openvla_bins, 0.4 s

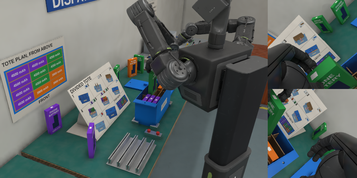R 231 -193 1516, -2 88 47, -100 -5 5, 36, tips 12 15 105, 20 64 105, 5 64 106, -8 34 55, -18 32 50. L 106 -95 1393, 0 89 46, 91 19 -37, 16, tips 13 -23 105, 20 -52 105, 6 -52 105, -8 -33 51, -17 -32 46. Base. Camera 839, 2 -88 -47

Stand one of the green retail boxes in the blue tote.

128 128 128 128 128 128 115 128 128 128 128 128 128 128 128 128 128 128 128 128 128 128 126 173 152 128 128 128 5 128 128 128 128 128 128 128 128 128 128 128 128 128 128 128 128 128 128
